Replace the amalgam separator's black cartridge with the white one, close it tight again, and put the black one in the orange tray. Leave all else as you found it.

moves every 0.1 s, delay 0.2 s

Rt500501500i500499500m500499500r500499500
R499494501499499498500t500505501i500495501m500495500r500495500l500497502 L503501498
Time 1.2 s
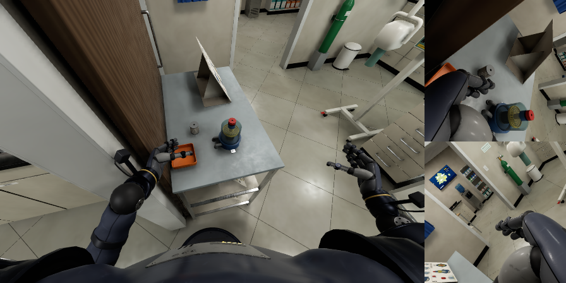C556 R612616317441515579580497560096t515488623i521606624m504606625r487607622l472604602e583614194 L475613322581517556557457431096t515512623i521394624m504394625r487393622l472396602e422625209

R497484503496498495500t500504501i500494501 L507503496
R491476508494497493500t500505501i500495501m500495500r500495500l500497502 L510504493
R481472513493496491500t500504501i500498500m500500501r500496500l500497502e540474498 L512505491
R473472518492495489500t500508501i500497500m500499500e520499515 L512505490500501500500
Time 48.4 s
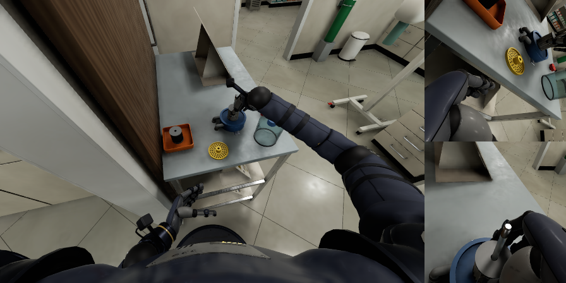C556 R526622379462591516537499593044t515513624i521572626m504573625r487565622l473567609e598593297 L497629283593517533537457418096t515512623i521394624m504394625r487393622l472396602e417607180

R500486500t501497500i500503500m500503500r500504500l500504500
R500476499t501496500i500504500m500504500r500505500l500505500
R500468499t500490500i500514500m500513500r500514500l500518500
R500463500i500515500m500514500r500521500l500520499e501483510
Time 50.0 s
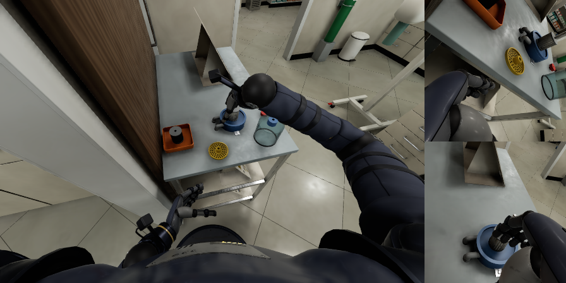C556 R514600350469594509524499597073t515503624i521591626m503590626r487591621l473591608e596585304 L497629283593517533537457418096t515512623i521394624m504394625r487393622l472396602e417607180

R490542477499495497500
R492541484499496497500
R495537491499496497500
R498527496499497498500e502506494
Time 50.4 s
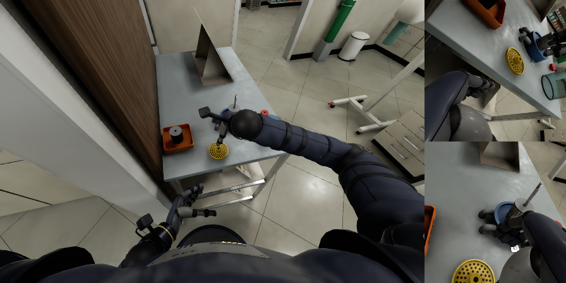C556 R509617339473596506517499598073t515503624i521591626m503590626r487591621l473591608e595593299 L497629283593517533537457418096t515512623i521394624m504394625r487393622l472396602e417607180

R500517498
R500507500
R500502500
hold
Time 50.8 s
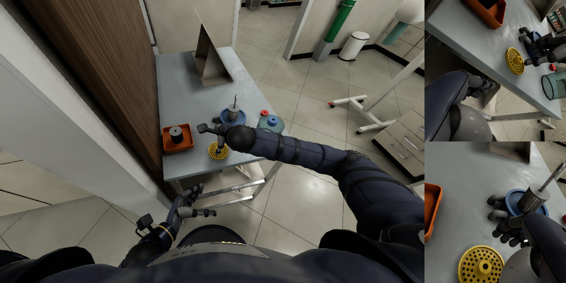C556 R508627337475597504514500599073t515503624i521591626m503590626r487591621l473591608e595597296 L497629283593517533537457418096t515512623i521394624m504394625r487393622l472396602e417607180

hold
R500506500t500509500i500494499m501492499r500491500l500489501
R500512500t500513500i500490499m501488499r500487500l500485501
R500517499t500512500i500489500m500488500r500488500l500487500
R500518499t500511500i500487500m500488500r500488500l500489500
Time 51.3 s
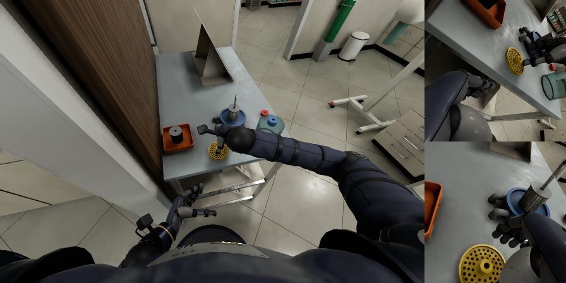C556 R508628337475597504514500599070t515504624i521589626m504589626r487589621l473588609e595597296 L497629283593517533537457418096t515512623i521394624m504394625r487393622l472396602e417607180

R500516500t500510500i500488500m500488500r500488500l500488500
R500511500t500509500i500488500m500488500r500488500l500488500
R500505500t500510500i500488500m500488500r500488500l500490500
Rt500510500i500488500m500489500r500489500
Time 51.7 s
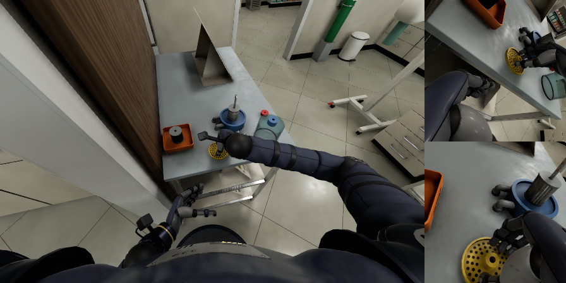C556 R508636337475597504514500599035t515521624i521572625m504570625r487570621l472568609e596600293 L497629283593517533537457418096t515512623i521394624m504394625r487393622l472396602e417607180

Rt500511500i500495500m500495500r500495500l500497500
Rt500504500i500495500m500496500r500497500
Rt500503499i500498499m500499499r500496500l500497500
Rt500507497i499495498m500497498
